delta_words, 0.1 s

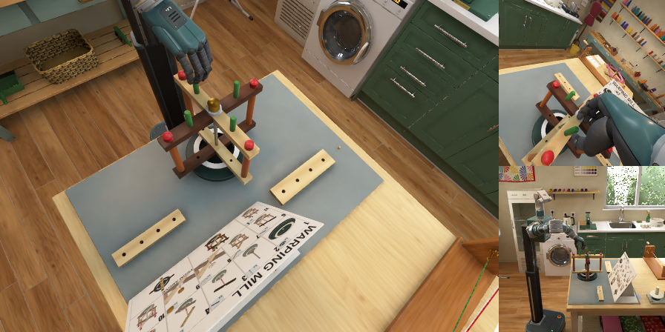R -90 411 425, 2 100 -1, 86 -2 -51, 28, tips 15 25 124, 21 68 126, 4 69 125, -12 69 122, -28 71 109. Base. Camera 726, 8 91 41, 100 -9 0

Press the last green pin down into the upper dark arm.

R right 1 down 1 open 1t500500500i500500500m500501500r500501500l500500500 B500500500
